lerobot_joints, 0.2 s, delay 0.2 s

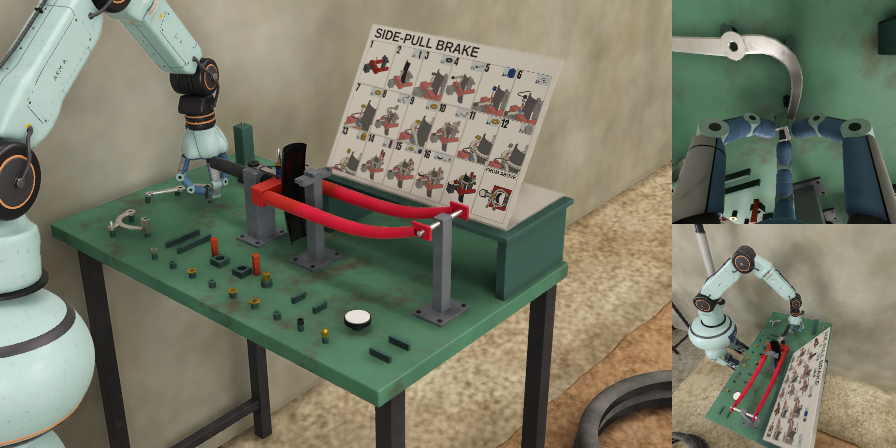R joints -4 37 92 -4 40 73, 523 26 30, 1 -4 -100, 40 -92 4, 18, tips 0 -17 132, 15 9 132, -14 9 133. Torso joints 245. Base. Camera -912 -1121 826, 78 46 -43, 50 -87 -3
{"j1.pos": -3.7, "j2.pos": 37.4, "j3.pos": 92.4, "j4.pos": -4.3, "j5.pos": 40.4, "j6.pos": 73.4, "grip.pos": 13, "thumb_x.pos": 0.0, "thumb_y.pos": -16.7, "thumb_z.pos": 132.2, "index_x.pos": 14.9, "index_y.pos": 9.0, "index_z.pos": 132.3, "middle_x.pos": -14.3, "middle_y.pos": 8.6, "middle_z.pos": 132.8, "t1.pos": 244.7, "forward.pos": 0.0, "left.pos": 0.0, "turn_left.pos": 0.0}

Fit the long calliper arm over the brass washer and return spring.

{"j1.pos": -3.7, "j2.pos": 37.5, "j3.pos": 92.3, "j4.pos": -4.3, "j5.pos": 40.4, "j6.pos": 73.4, "grip.pos": 4, "thumb_x.pos": 0.0, "thumb_y.pos": -10.6, "thumb_z.pos": 132.4, "index_x.pos": 11.6, "index_y.pos": 6.3, "index_z.pos": 132.5, "middle_x.pos": -7.6, "middle_y.pos": 4.2, "middle_z.pos": 132.9, "t1.pos": 244.7, "forward.pos": 0.0, "left.pos": 0.0, "turn_left.pos": 0.0}
